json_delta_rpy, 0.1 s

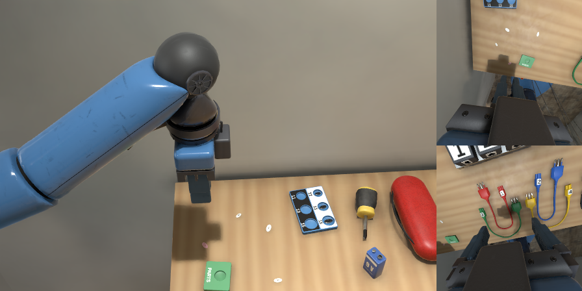R 530 45 146, 0 0 -100, 0 -100 0, 94. L 411 393 145, -1 0 -100, 7 -100 0, 14. Camera 494 -90 737, -8 69 -72, 100 5 -6

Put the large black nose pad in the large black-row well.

{"right": {"position": {"x": -0.1, "y": -0.1, "z": 0.0}}, "left": {"position": {"x": 22.4, "y": 5.2, "z": 0.2}, "rotation": {"roll": -0.2, "pitch": -0.2, "yaw": 0.9}, "grip": 0.10}}
